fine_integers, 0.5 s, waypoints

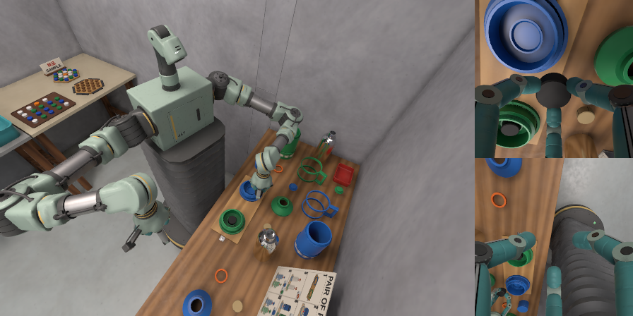R 370 -328 344, 0 0 -100, -100 10 0, 46, tips 0 -31 146, 27 16 146, -26 15 147. L 425 128 109, 1 0 -100, 49 87 1, 32, tips 0 24 145, 21 -12 146, -21 -12 146. Base. Camera 698 -355 1025, -42 47 -78, 71 70 4
36994,-32829,34434,-21072,23281,-15,4606,0,-3112,14611,2719,1574,14616,-2642,1534,14657,42494,12808,10916,7911,30312,48,3191,0,2380,14547,2123,-1187,14573,-2060,-1182,14555,0,0,0

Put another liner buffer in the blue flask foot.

36996,-32807,34441,-21073,23282,-19,4614,0,-3033,14608,2722,1586,14610,-2648,1546,14652,36313,15134,8040,11506,29222,1,1725,0,1879,14346,1423,-686,14273,-1460,-782,14255,-8,-1,-2
